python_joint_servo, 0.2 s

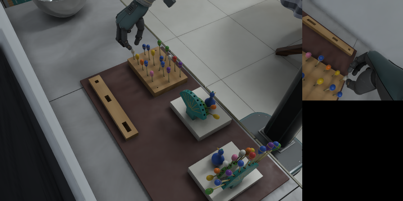R joints 104 72 -112 99 73 -48 36, 583 -341 980, 0 3 -100, 100 0 0, 15, tips 15 32 124, 24 62 125, 6 62 125, -10 40 66, -21 39 60. Torso joints 700. Base. Camera 905 301 1585, -32 -52 -79, -85 53 0
arm.servo_j([1.823, 1.248, -1.956, 1.732, 1.277, -0.839, 0.627])
arm.gripper.move(0.015)
arm.move_thumb(0.015, 0.032, 0.124)
arm.move_index(0.024, 0.062, 0.125)
arm.move_middle(0.006, 0.062, 0.125)
arm.move_ring(-0.010, 0.040, 0.066)
arm.move_little(-0.021, 0.039, 0.060)
torso.move(0.700)
base.move(0.000, 0.000, 0.000)

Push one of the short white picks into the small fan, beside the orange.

arm.servo_j([1.805, 1.255, -1.956, 1.730, 1.281, -0.810, 0.628])
arm.move_ring(-0.010, 0.040, 0.065)
